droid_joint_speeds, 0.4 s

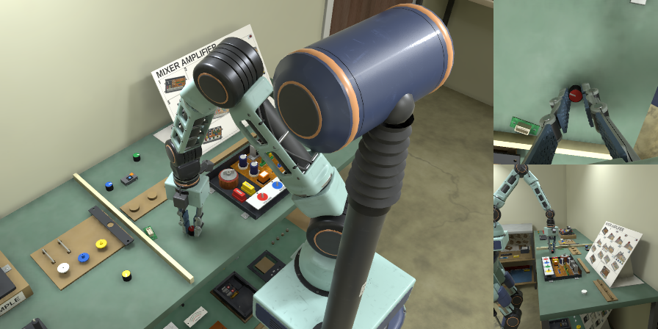R joints -25 34 -19 123 24 27 53, 424 58 876, 0 0 -100, -91 -41 0, 21. Torso joints 397. Base. Camera -273 573 1904, 51 -53 -68, -72 -70 1

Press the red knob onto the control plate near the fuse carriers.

[0.00, -0.40, -0.23, 0.10, -0.27, 0.29, -0.07, 1.00, 0.000, 0.000, 0.000, 0.000]
